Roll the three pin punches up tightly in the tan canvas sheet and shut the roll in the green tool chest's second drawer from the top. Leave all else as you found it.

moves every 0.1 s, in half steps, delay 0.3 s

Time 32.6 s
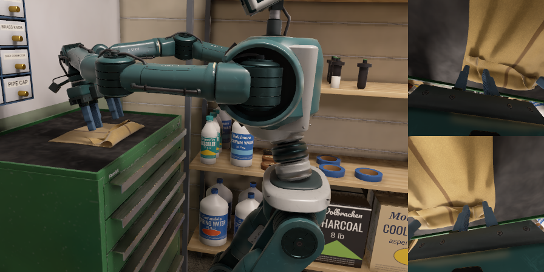C516 R430565540519598495523500597030e489505571 L423566497519598496522500597030e456520438

R426514523514500557500 L418514521515502556500
R425520525514500557500 L416520522515502556500
R437516520512500547500 L428516519512500547500
R467508511506498527500 L460510510507500528500
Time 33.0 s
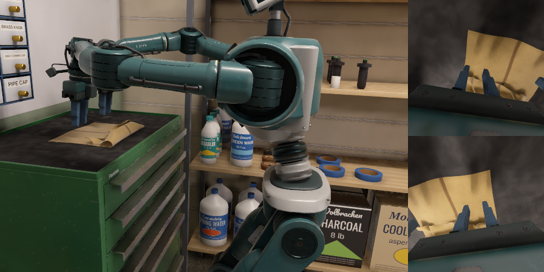C516 R416565544480598505523500597030e493502576 L408565500480598505522500597030e455518432

hold
hold
hold
R487522512 L485520505
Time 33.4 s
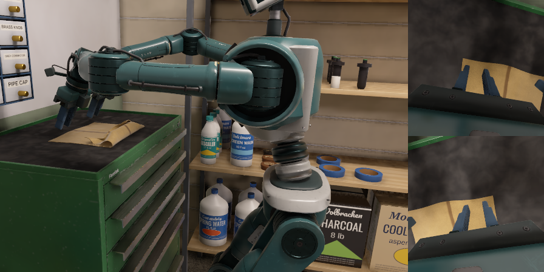C516 R408567547459591509522500598030e494503578 L398568502459591509523500597030e454520430

R477542523 L472540510
R481550518 L478548510e503520524
R491538508 L490538505e502510510
R498520499 L499520502e502504501
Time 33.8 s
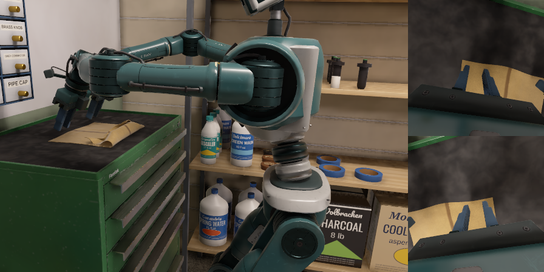C516 R406571549459591509522500598030e493506577 L395572503459591510523500597030e455522433

L498508499e500504500
hold
hold
R504508498501500498490 L502506501498500499490
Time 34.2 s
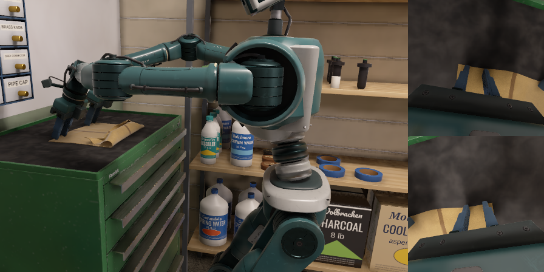C516 R404575550458590509522500598030e492508577 L394576504458590510523500597030e455523434

R505506497501500498490 L504504501498500499490
R507504495500500497490 L507504501498500499490
R508504497498500499490 L507504498500498500490
R508504497500500500492 L507504498500500500490
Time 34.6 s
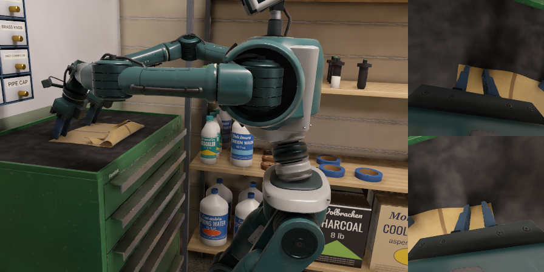C516 R405575549458590509522500598020e492508577 L395576504459590510523500597020e455523434

R507504498501500498495 L507504498498500499495
hold
hold
L500504497
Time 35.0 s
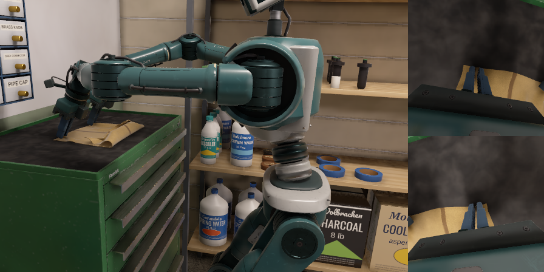C516 R406575548458590509522500598003e492507578 L396576504458590510523499597003e455523433

hold
R503500503 L500500497
R507476501 L507476495
R516448500 L514448493
R532424497500502497500 L530424487500500497500
R548418491500502494500e529448515 L547420483498498493500
R560420489499502492500e534446516 L560420481497498492500
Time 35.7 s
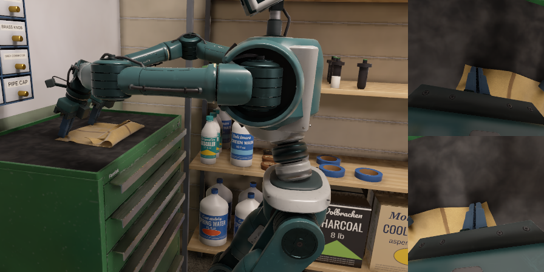C516 R407572548459591509522500598002e494505579 L397573505459591510523500597002e455521432

R570424487499500489500e539450519 L569424479495500490500
R581434484498500487500 L581434475495500488500
R591444481496500486500 L589446472495498488500
R599464481498502485500 L596464470495498488500e504474469
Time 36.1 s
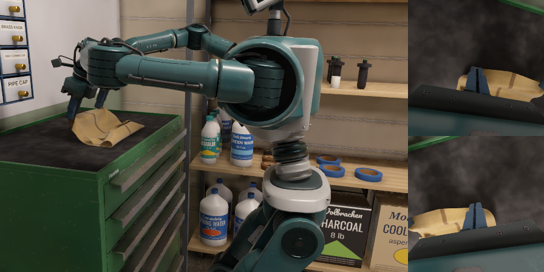C516 R417556545462592508522500598002e500494582 L408557502463592510523499597003e455512427

R604480479499502486500 L602480469495500488500e503480466
R604502479499500489500 L603504468495500490500e501496469
R601520479500500494500 L599524470e500506473
R591544481500500500500 L589546472497498500500
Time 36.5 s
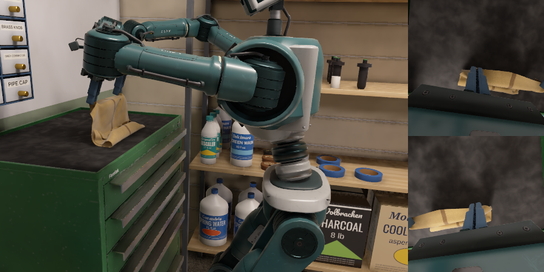C516 R437546541471595506522501598003e509489588 L427547498471595508523499597003e455507420

R581560484503500505500 L578560475499498504500
R564578487503502508500e511516515 L561578479501500508500
R545582491504502511500e498518509 L541584483501500511500
R525556496 L522558490
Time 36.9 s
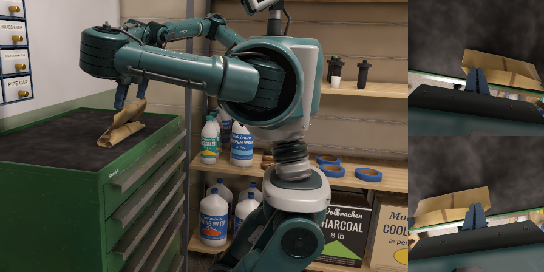C516 R456552536472596505522501598003e516490593 L447553493472596507523499597003e455511415

R511522502 L508522494
R505504504
hold
hold
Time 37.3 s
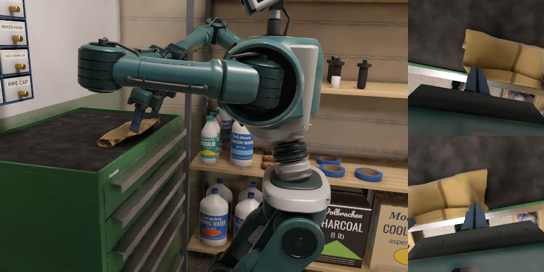C516 R464565534466594507522501597003e515493594 L454567491467594508523499597003e454516414

R503502503503500500532 L501502496499500502532
R506502502 L505504494
R507500501 L507500495
R507494501 L505492497
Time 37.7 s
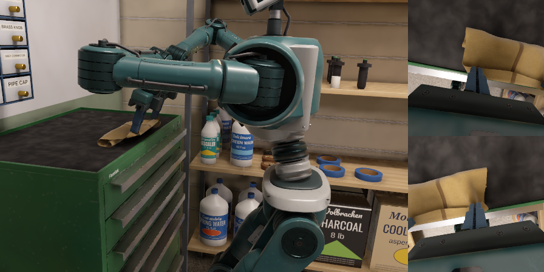C516 R464566535467594507522501597009e515493594 L455567491467594508523500597008e455516414

R506482500 L503482500
R501470498 L502470501
R497448500 L499448502
R496432502 L497432500
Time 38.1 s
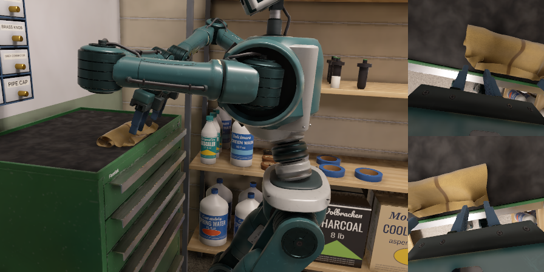C516 R466564535467594508522500597035e516492595 L456566490467594508523500597035e455515414

R497450500 L497450500
R500482500 L500482500
hold
hold
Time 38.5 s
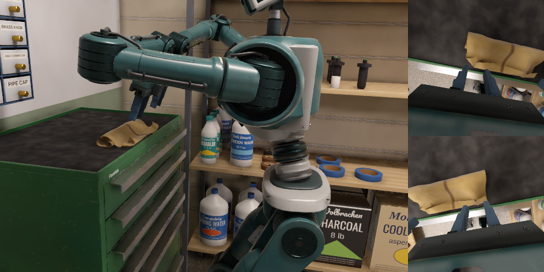C516 R465553535466594508522500597035e519488595 L456554491466594508523500597035e455510414

B499500500
B491501500
B477502501
B462504501
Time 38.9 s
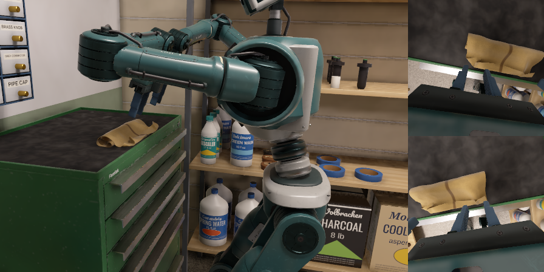C516 R465553535467594508522500597035e519488595 L456554491467594508523500597035e455510414

B450505501
B444506501
B444506502
B450505501
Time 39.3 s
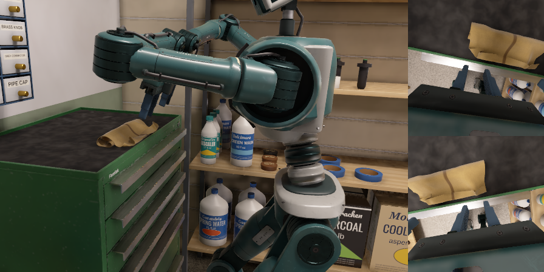C516 R478553530467594508522500598035e533488590 L469554486467594508523500597035e469510410

B461504501
B476502501
hold
hold
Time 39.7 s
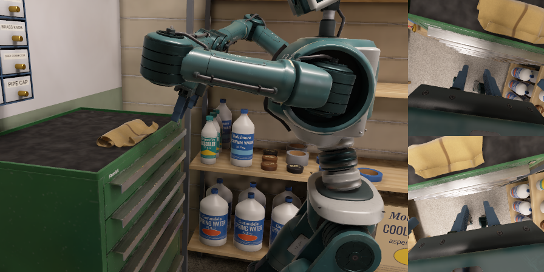C516 R499553523466594508522500598035e553488584 L490554479466594508522500597035e490510403

hold
hold
hold
hold
